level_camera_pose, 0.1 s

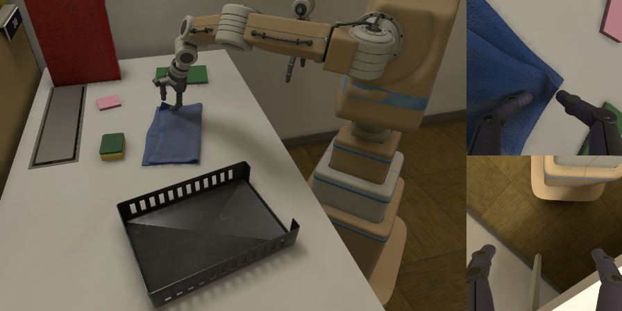R 239 599 1232, 0 100 0, -50 0 -87, 126, tips 0 -74 146, 0 74 147. L -224 627 1047, -37 90 25, -61 -43 67, 31, tips 0 24 146, 0 -24 147. Camera 672, 0 64 77, 100 0 0
R560650558500600500450500413126t500500500i500500500 L444657512463590525439457567031t500500500i500500500

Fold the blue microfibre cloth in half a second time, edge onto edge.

L439656517454583531444446563031
